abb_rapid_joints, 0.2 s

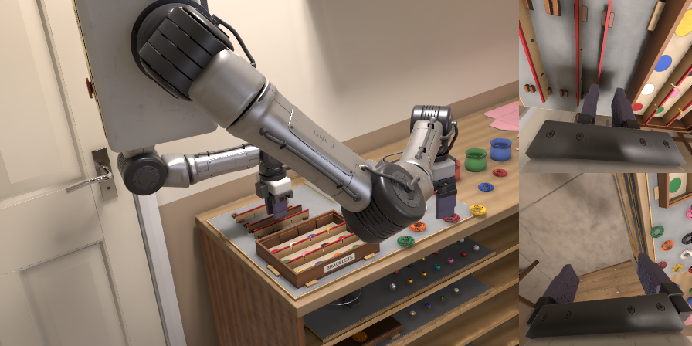R joints 41 15 -55 81 41 -95 48, 526 -77 225, 0 0 -100, 0 100 0, 94. L joints -14 5 5 102 7 -88 8, 302 297 76, 0 0 -100, 21 -98 0, 24. Torso joints 602. Base. Camera -104 -1057 864, 24 87 -43, 94 -31 -11
T_ROB_R: MoveAbsJ [40.6,15.1,-55.2,80.9,40.6,-95.1,48.1], vmax, fine, tool0;
T_ROB_R: g_MoveTo 94.0;
T_ROB_L: MoveAbsJ [-14.1,5.4,4.8,101.7,6.6,-88.1,8.3], vmax, fine, tool0;
T_ROB_L: g_MoveTo 24.2;
Set_torso [602.3];
Set_base [0.0,0.0,0.0];

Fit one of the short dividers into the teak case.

T_ROB_L: MoveAbsJ [-14.7,6.3,5.8,101.6,7.6,-87.6,7.6], vmax, fine, tool0;
